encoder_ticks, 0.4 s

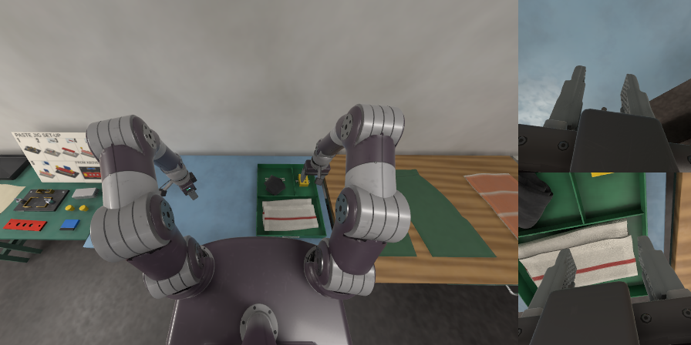R joints 8 26 29 98 1 25 -8, 444 -240 192, 5 0 -100, -1 -100 0, 68. L joints 20 17 44 96 1 23 -72, 379 306 172, 0 0 -100, -77 -64 0, 40. Torso joints 791. Base. Head 0 56. Camera 14 0 875, 56 0 -83, 0 -100 0
2138,2345,2373,3163,2058,2327,1956,68,2280,2239,2552,3141,2055,2308,1234,40,791,0,0,2048,2048,2681

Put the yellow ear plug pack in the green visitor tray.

done
